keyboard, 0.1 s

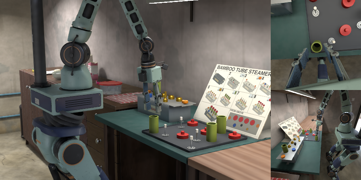R 74 380 1735, 11 99 11, 65 1 -76, 53. Base. Camera 1283, 0 17 98, 100 1 0

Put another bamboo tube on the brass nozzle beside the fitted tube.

> f1
